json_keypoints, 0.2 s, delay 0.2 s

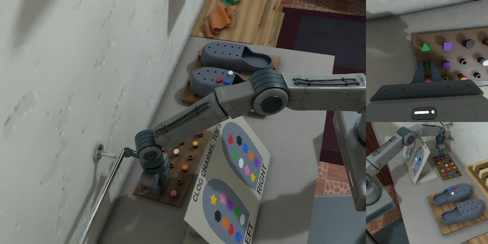R 751 112 35, 0 0 -100, -34 -94 0, 18. Base. Camera 564 864 1272, 7 -63 -77, -100 -1 -8
{"arm": {"points": [750.8, 111.3, 154.7, 757.6, 129.6, 34.7, 744.5, 93.8, 34.6]}, "base": [0.0, 0.0, 0.000]}

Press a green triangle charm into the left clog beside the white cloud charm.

{"arm": {"points": [741.5, 71.9, 184.5, 747.8, 88.9, 64.6, 735.7, 55.8, 64.4]}}
